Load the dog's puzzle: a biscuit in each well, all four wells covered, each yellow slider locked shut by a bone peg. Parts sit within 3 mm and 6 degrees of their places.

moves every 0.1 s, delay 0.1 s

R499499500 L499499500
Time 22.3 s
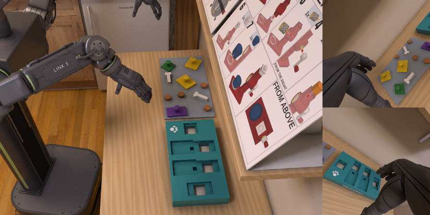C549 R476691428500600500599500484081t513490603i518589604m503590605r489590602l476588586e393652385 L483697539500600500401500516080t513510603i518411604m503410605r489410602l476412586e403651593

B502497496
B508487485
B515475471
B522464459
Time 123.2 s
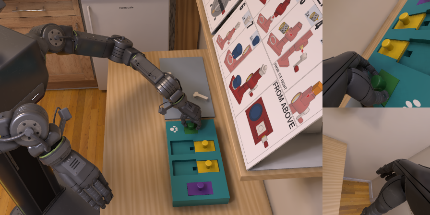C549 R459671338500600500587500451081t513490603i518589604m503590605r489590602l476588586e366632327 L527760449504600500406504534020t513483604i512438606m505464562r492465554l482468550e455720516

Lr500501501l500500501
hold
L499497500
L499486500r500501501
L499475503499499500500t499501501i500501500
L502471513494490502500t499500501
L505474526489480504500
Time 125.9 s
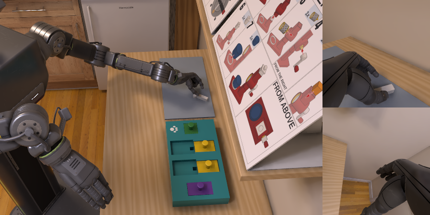C549 R459671339500600500587500451081t513490603i518589604m503590605r489590602l476588586e366632327 L539761498561571465450500413019t512483605i513438606m505464562r492467556l482468550e430734523

hold
L499507500e501501499
L499516500e500503497
L499521500
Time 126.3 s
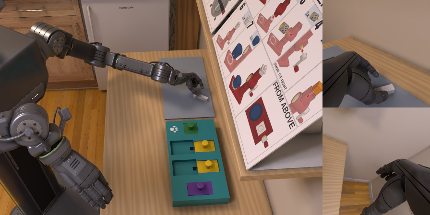C549 R459671339500600500587500451081t513490603i518589604m503590605r489590602l476588586e366632327 L539762499561571465451500413019t512483605i513438606m505464562r492467556l482468550e430734523

L499521500
L499515500
hold
hold
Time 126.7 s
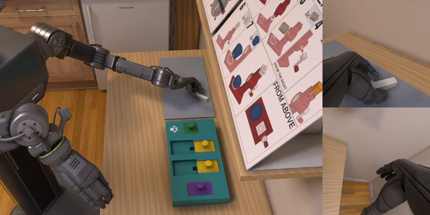C549 R459671339500600500587500451081t513490603i518589604m503590605r489590602l476588586e366632327 L539769499561571465451500413019t512483605i513438606m505464562r492467556l482468550e430736522

Lt500496500i500504500
Lt500494500i500506500
Li500506500
Lt500495500i500506500
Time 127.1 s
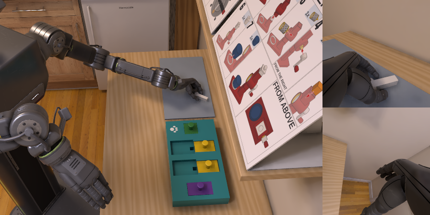C549 R459671339500600500587500451081t513490603i518589604m503590605r489590602l476588586e366632327 L539769499561571465451500413015t512480605i513441606m505464562r492467556l482468550e430736521

Lt500495500i500506500
Lt500495500i500506500
Lt500495500i501506500
Lt500495500i501507500
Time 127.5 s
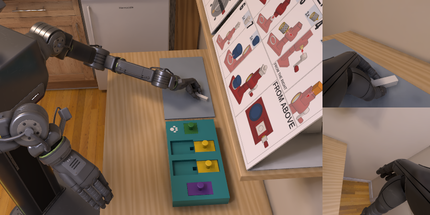C549 R459671339500600500587500451081t513490603i518589604m503590605r489590602l476588586e366632327 L539770499561571465451500413006t513474605i513448606m505464562r492467556l482468550e430736521

Lt500497499i501504499
Lt500492497i501508497m500500498r500499498l500499499
Lt501488495i502512494m500500497r500500497l501500498
Lt502487495i502512495
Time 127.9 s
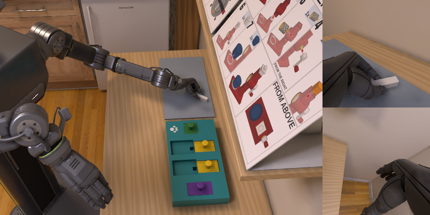C549 R459671339500600500587500451081t513490603i518589604m503590605r489590602l476588586e366632327 L539769499561571465451500413004t512473605i513450606m505464562r492466555l482467550e430736521

Lt502486496i502513496m500500497r500500498l501500498
Li502512496m500500497r500500498l501500498
Lr500500498
Lt501488496i502513495m500500497r500500498l500500498
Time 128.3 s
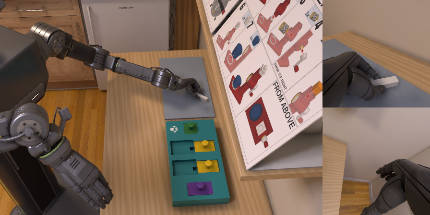C549 R459671339500600500587500451081t513490603i518589604m503590605r489590602l476588586e366632327 L539769499561571465451500413002t513472604i513451606m505463558r492466552l483467547e430736521

hold
Lm500500497r500500498l500500498
hold
L499497500t502487496m500500498r500499498l500499498
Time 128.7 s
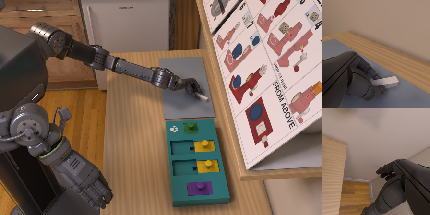C549 R459671339500600500587500451081t513490603i518589604m503590605r489590602l476588586e366632327 L539770499561571465451500413003t512473604i513451606m505463555r492467550l482467545e430736521

L499487499502505502500
L499476496504511505500
L499467487508520509500m500499499r500499499l500499499
L498462476511527513500e526456528
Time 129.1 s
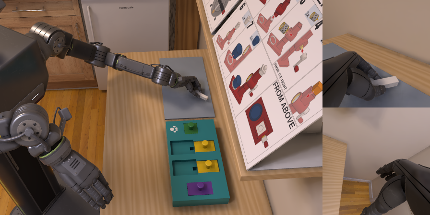C549 R459671339500600500587500451081t513490603i518589604m503590605r489590602l476588586e366632327 L539765498557574463445500416003t513473604i513451606m505463554r492466548l482466544e431734523

L497463466515533515500
L496466459517535515500
L495470455519537513500r499499499
L494474452521537511500
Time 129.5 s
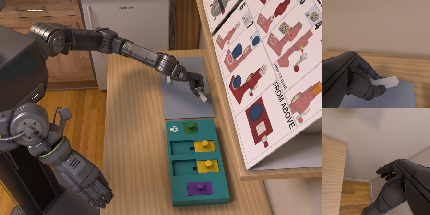C549 R459671339500600500587500451081t513490603i518589604m503590605r489590602l476588586e366632327 L538755487532587461421502439003t513473604i513451606m505462553r492465548l482465543e439721531

L494477449522537509500
L493480448522537507500
L493482446523538505500
L492483445523538502500
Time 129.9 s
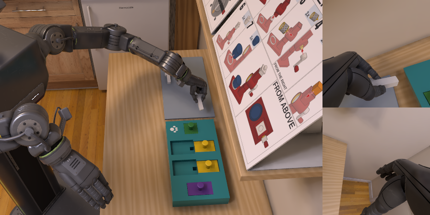C549 R459671339500600500587500451081t513490603i518589604m503590605r489590602l476588586e366632327 L536749472509596475403503476003t513473604i513451606m505462553r491464547l482465543e449714528

L492485445523537500500
L491487445522537497500
L491489445522537495500
L490490445522537493500
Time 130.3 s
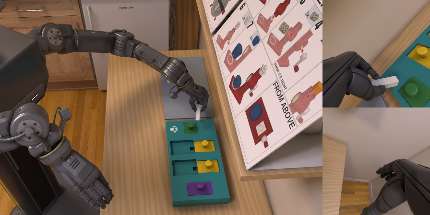C549 R459671339500600500587500451081t513490603i518589604m503590605r489590602l476588586e366632327 L533745455504600498402504517003t513473604i513451606m505462553r491464547l482465543e458714518

L490492445521537490500
L489494445520537488500
L489496446518537486500
L488498446516537485500
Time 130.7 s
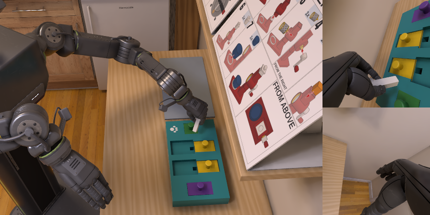C549 R459671338500600500587500451081t513490603i518589604m503590605r489590602l476588586e365632327 L531743436520596519420505560003t513473604i513451606m505462553r491464547l482465543e464714506

L488500447515537483500
L488503448513537482500
L488506449511537480500
L488510451509536480500
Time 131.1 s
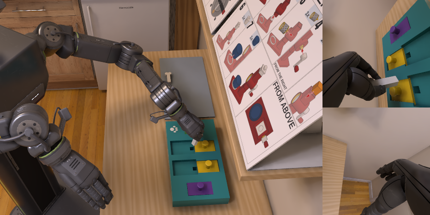C549 R459671338500600500587500451081t513490603i518589604m503590605r489590602l476588586e365632327 L529743422542588521447505585003t513473604i513451606m505462553r491464547l482465543e466715500

L489516457507535480500
L491522465505532481500
L494524477503525485500
L496523488501517490500
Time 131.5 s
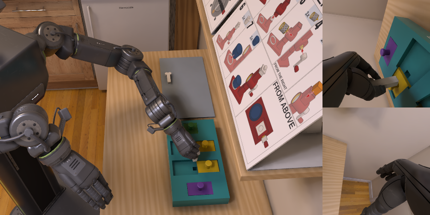C549 R459671338500600500587500451081t513490603i518589604m503590605r489590602l476588586e365632327 L527748408566575508482505598003t513473604i513451606m505462553r491464547l482465543e466717496

L497517496
hold
hold
hold
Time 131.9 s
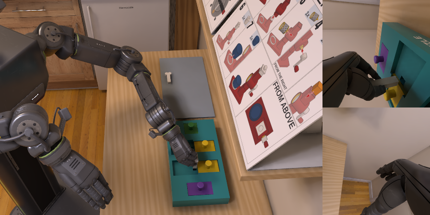C549 R459671338500600500587500451081t513490603i518589604m503590605r489590602l476588586e365632327 L526753405571571501494505600003t513473604i513451606m505462553r491464547l482465543e465719496

L499499500500500499500
hold
L499499500
hold
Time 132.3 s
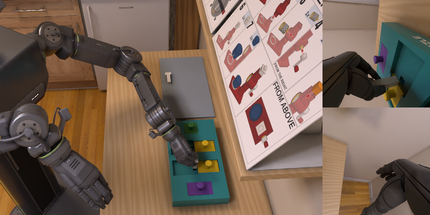C549 R459671338500600500587500451081t513490603i518589604m503590605r489590602l476588586e365632327 L526753405571570501494505600003t513473604i513451606m505462553r491464547l482465543e465719496

hold
L500502501
L500504501501500500500
L500506501501500499500
L500506500
L500507500
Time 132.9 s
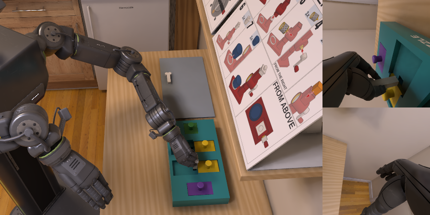C549 R459671338500600500587500451081t513490603i518589604m503590605r489590602l476588586e365632327 L527754406571570501494505600003t513473604i513451606m505462553r491464547l482465543e465719496

L499507500
L499507501501499500500
L499507501e501500497
L499507501
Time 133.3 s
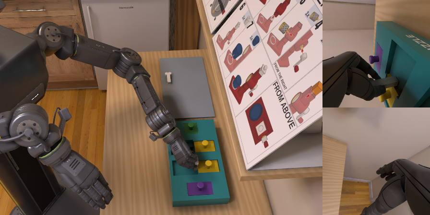C549 R459671338500600500587500451081t513490603i518589604m503590605r489590602l476588586e365632327 L527756405572570502494504600003t513473604i513451606m505462553r491464547l482465543e464720496

L499507501500500500500
L499507500
L499507500
L499507500
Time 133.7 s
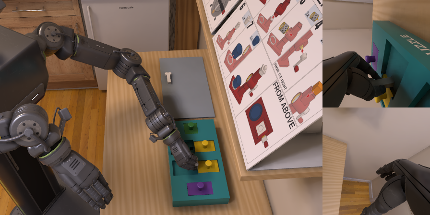C549 R459671338500600500587500451081t513490603i518589604m503590605r489590602l476588586e365632327 L527759406572570502493504600003t513473604i513451606m505462553r491464547l482465543e464721495

L499506501
L499504501
Lt503487496i502512496
hold
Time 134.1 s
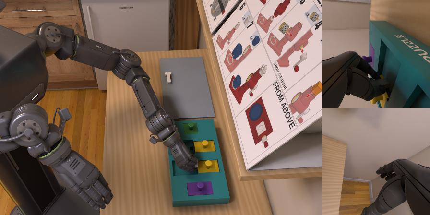C549 R459671338500600500587500451081t513490603i518589604m503590605r489590602l476588586e365632327 L527761406572570502493504600003t513473604i513451606m505462553r491464547l482465543e464722495

hold
hold
hold
L499500500
hold
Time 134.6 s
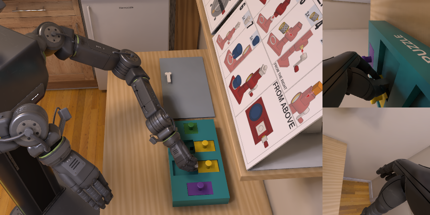C549 R459671338500600500587500451081t513490603i518589604m503590605r489590602l476588586e365632327 L527761406572570502493504600003t513473605i513451606m505462553r491464547l482465543e464722495

hold
Lt501491497i501508497
Lt500498500i500502500
L500500501t500501500i500499500
Lt501502500i500499500
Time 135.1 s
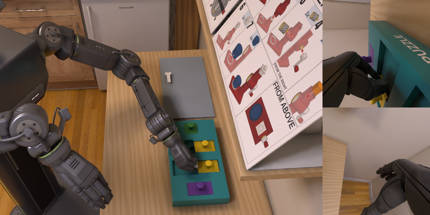C549 R459671338500600500587500451081t513490603i518589604m503590605r489590602l476588586e365632327 L527761406572570502493504600004t513473604i513450606m505462553r491464547l482465543e464722495

Lt501502500i500498500
Lt501502500i500498500
Lt500506500i499492500m500500502r500500501l500500501
Li499493499m500500503r500503503l501502502
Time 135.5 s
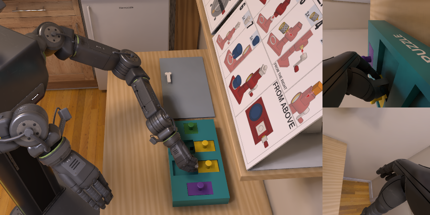C549 R459671338500600500587500451081t513490603i518589604m503590605r489590602l476588586e365632327 L527762406572570502493504600007t513475605i513448606m505462553r491464547l482465543e464722495

Lt499504500m500501504r500502505l500501504
Lm500501506r500501503l500501503
Li500499500r500500502
Lm500499503r500500502l500500501
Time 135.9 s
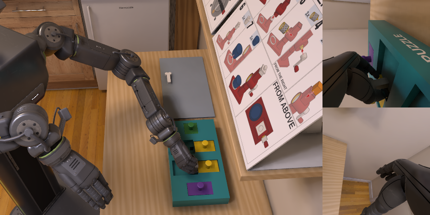C549 R459671338500600500587500451081t513490603i518589604m503590605r489590602l476588586e365632327 L527762406572570502493504600015t513480605i512442605m505463557r491466551l482467546e464722495

L497498500m500500502l501500501
L491495500m500500502r500500502l501500501
L486492500r500500502l501500501
L483491500l500500501
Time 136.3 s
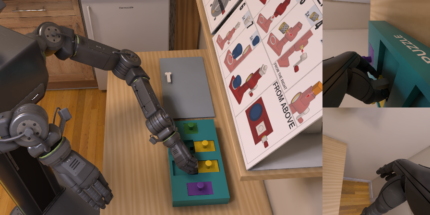C549 R459671338500600500587500451081t513490603i518589604m503590605r489590602l476588586e365632327 L526761406572570502493504600016t513481605i512441605m506463561r491466553l482467548e463722495

L485491500r500500502l500500501
L489494500l500500501
Ll500500501
hold
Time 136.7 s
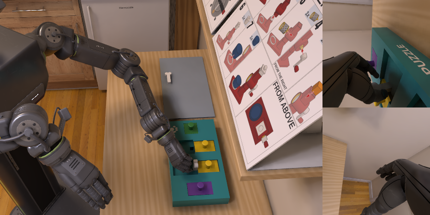C549 R459671338500600500587500451081t513490603i518589604m503590605r489590602l476588586e365632327 L522759405572570502493504600016t513481605i512441605m506463562r492466555l482467549e463722497

hold
L499493500
L499488500l501500501
L499485500
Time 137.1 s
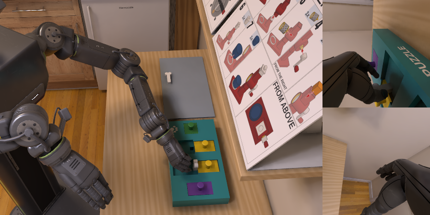C549 R459671338500600500587500451081t513490603i518589604m503590605r489590602l476588586e365632327 L521758405572570502493504600016t513481605i512441605m506463562r492466555l482467549e463722497

L499486500
L499489501
hold
hold
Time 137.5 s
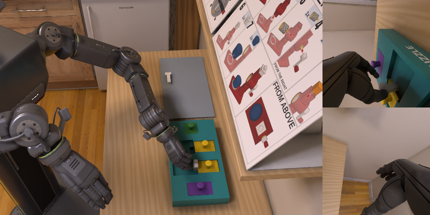C549 R459671338500600500587500451081t513490603i518589604m503590605r489590602l476588586e365632327 L521754405572570502493504600016t513481605i512441605m506463562r492466556l482467550e464720497

hold
hold
hold
L499499500e495509496
Le489518493
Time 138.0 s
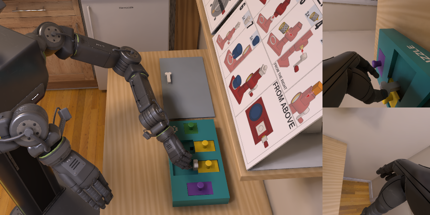C549 R459671338500600500587500451081t513490603i518589604m503590605r489590602l476588586e365632327 L521753405572570502493504600016t513481605i512441605m506463562r492466556l482467550e464720498

Le484525490
Le480528488
L499500501e483524489
Le488516492
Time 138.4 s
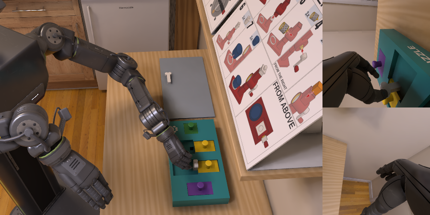C549 R459671338500600500587500451081t513490603i518589604m503590605r489590602l476588586e365632327 L521753405571570502494504600016t513481605i512441605m506463562r492466556l482467550e458728495

hold
hold
hold
hold
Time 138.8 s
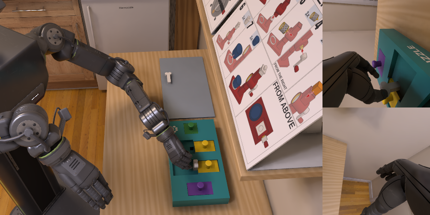C549 R459671338500600500587500451081t513490603i518589604m503590605r489590602l476588586e365632327 L521753405572570502493504600016t513481605i512441605m506463562r492466556l482467550e457730494

L498494512499495505500t500501500i500499500
L497490525498490510500t500502500i500498500
L496488543497484516500
L495488557496479521500t500502500
L495491567494476523500i500499500
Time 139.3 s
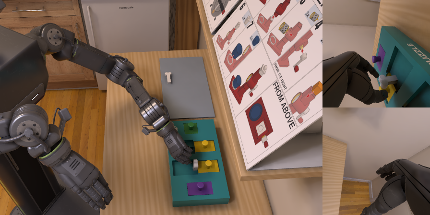C549 R459671338500600500587500451081t513490603i518589604m503590605r489590602l476588586e365632327 L521752411565576506485505599018t513482605i512439605m506463562r492466556l482467550e456730497

L494493571492475525500
L494495573491474525500
L493497574489474524500
L493499575488474523500
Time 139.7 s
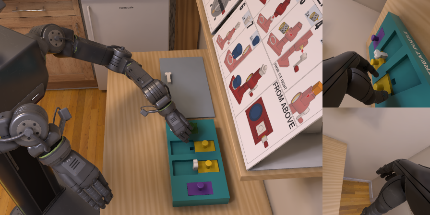C549 R459671338500600500587500451081t513490603i518589604m503590605r489590602l476588586e365632327 L518750433541590514459505591019t512483605i512438605m506463562r492466556l482467550e453726510

L493499575486474522500
L493500575484474521500
L493500575483474520500e468477546
L493501575481475519500e464482540
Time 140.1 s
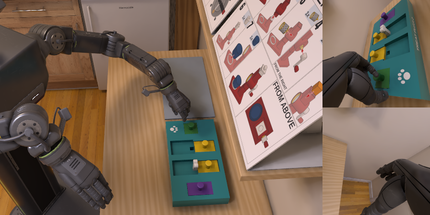C549 R459671339500600500587500451081t513490603i518589604m503590605r489590602l476588586e366632327 L515750459511599505431504573019t512483605i512438605m506463562r492466556l482467550e443718530

L493502576480475518500e460492532
L493504576479475516500
L492505577479474514500
L491506578478474513500
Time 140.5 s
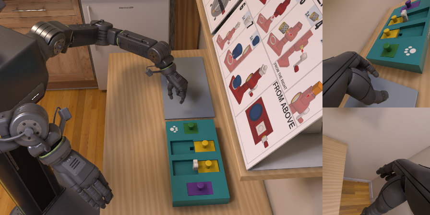C549 R459671339500600500587500451081t513490603i518589604m503590605r489590602l476588586e366633327 L513751479495599486416503554019t512483605i512438605m506463562r492466556l482467550e433716538

L490508579477474511500
L490510579476474509500
L489513578475475508500
L489515575475475506500
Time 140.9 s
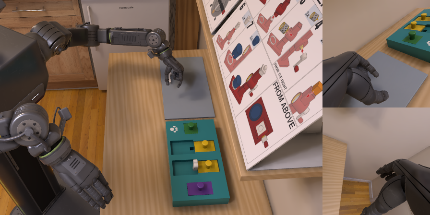C549 R459671339500600500587500451081t513490603i518589604m503590605r489590602l476588586e366633327 L510754505490589456403502525019t512483605i512438605m506463562r492466556l482467550e417723539

L488518570476476504500
L490520556480480502500
L492521541484484501500
L494516524490490500500
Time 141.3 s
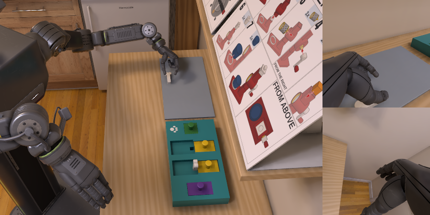C549 R459671339500600500587500451081t513490603i518589604m503590605r489590602l476588586e366633327 L508758523499577436400501503019t512483605i512438605m506463562r492466556l482467550e413727537

L496510512495494500500
hold
hold
hold
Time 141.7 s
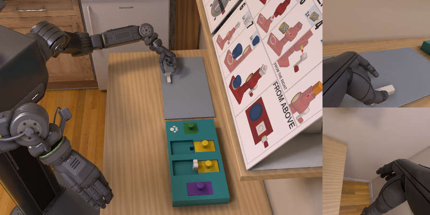C549 R459671339500600500587500451081t513490603i518589604m503590605r489590602l476588586e366633327 L507762529504571429400500494019t512483605i512438605m506463562r492466556l482467550e412730535

hold
L499507500
L498515500
L498521500
L498521500
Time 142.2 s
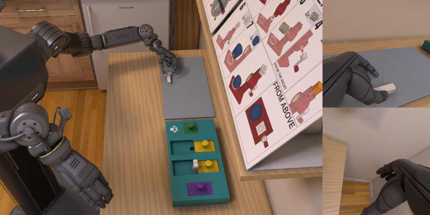C549 R459671339500600500587500451081t513490603i518589604m503590605r489590602l476588586e366633327 L507764529505571429400500494019t512483605i512438605m506463562r492466556l482467550e412730535

L498515500
hold
hold
Lt500496500i500503500
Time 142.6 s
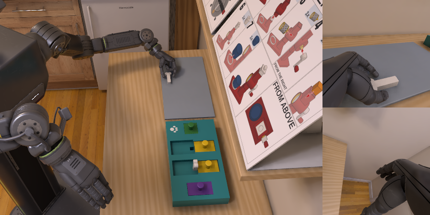C549 R459671339500600500587500451081t513490603i518589604m503590605r489590602l476588586e366633327 L507769529505571429400500494019t512483605i512438605m506463562r492466556l482467550e413732533

Lt500494500i500505500
Lt500494500i500505500
Lt500495500i500505500
Lt500495500i500505500
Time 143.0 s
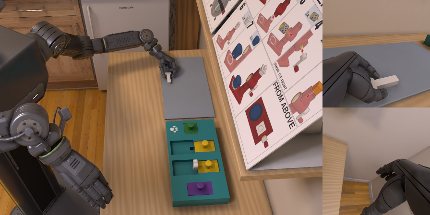C549 R459671339500600500587500451081t513490603i518589604m503590605r489590602l476588586e366633327 L507770529505571429400500494013t513478605i513442605m506463562r492466556l482467550e413732533

Lt500496500i500505500
Lt500495500i501506500
Lt500495500i501506500
Lt500495500i501506500
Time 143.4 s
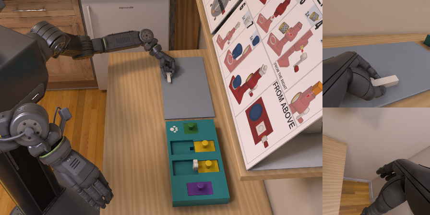C549 R459671339500600500587500451081t513490603i518589604m503590605r489590602l476588586e366633327 L507770529505571429400500494005t513473605i513448606m506463562r492466556l482467550e413732533

Lt500496498i500505498
Lt501491496i501509496m500500498r500500498l500500498
Lt501487495i502512495m500500497
Lr500500497
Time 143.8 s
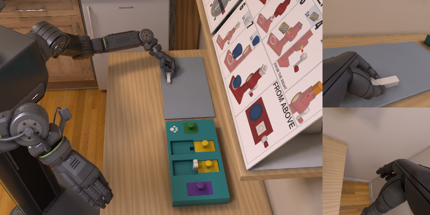C549 R459671339500600500587500451081t513490603i518589604m503590605r489590602l476588586e366633327 L507769529505571429400500494003t513472605i513450605m506463562r492466555l482467550e413732533

Lm500500497l501500498
Lm500500497r500500498
Lr500500498l501500498
hold
Lm500500497r500500498l500500498
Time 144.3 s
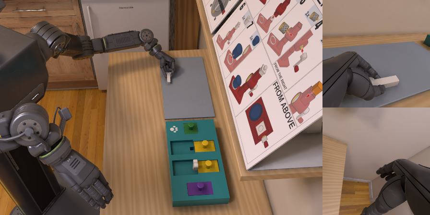C549 R459671339500600500587500451081t513490603i518589604m503590605r489590602l476588586e366633327 L507770529505571429400500494002t513472604i513450605m506463557r492467552l483467547e413732533

hold
L499497499r500500498l500500498
L500486494504504500500t502488496m500499498r500499498
L502474486509508500500
L506465470516516499500
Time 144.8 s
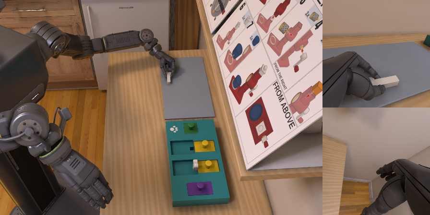C549 R459671339500600500587500451081t513490603i518589604m503590605r489590602l476588586e366633327 L507769529504571430400500494002t513472604i513450605m506463554r492467549l482467544e413732533

L509462453522522497500
L510464439526526495500r500499499l500499499e520473516
L511467431528527493500
L511471427528528491500
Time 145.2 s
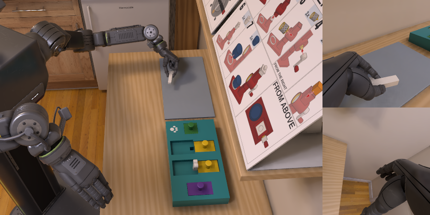C549 R459671339500600500587500451081t513490603i518589604m503590605r489590602l476588586e366633327 L509758518493584447401501515003t513472604i513450605m506462553r492466548l482467544e416726538

L510475425528529488500
L510478424527529486500r499499499l500499499
L509480424525530484500
L509482424523530481500
